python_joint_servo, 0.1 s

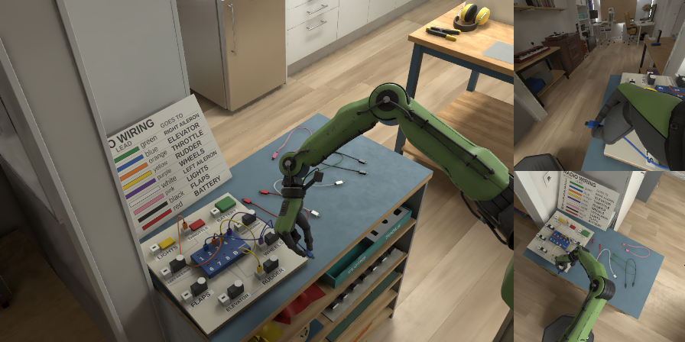R joints -40 117 85 53 126, 454 -366 966, -31 51 -80, 91 41 -9, 2, tips 15 35 124, 16 58 125, 7 45 63, -10 43 56. Torso joints 640. Base. Camera 793 364 1941, -22 -72 -66, -95 32 -4
arm.servo_j([-0.697, 2.046, 1.483, 0.917, 2.203])
arm.gripper.move(0.002)
arm.move_thumb(0.015, 0.035, 0.124)
arm.move_index(0.016, 0.058, 0.125)
arm.move_middle(0.007, 0.045, 0.063)
arm.move_ring(-0.010, 0.043, 0.056)
torso.move(0.640)
base.move(0.000, 0.000, 0.000)

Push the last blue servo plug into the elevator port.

arm.servo_j([-0.625, 2.075, 1.424, 1.079, 2.274])
arm.gripper.move(0.001)
arm.move_thumb(0.016, 0.043, 0.121)
arm.move_index(0.017, 0.050, 0.122)
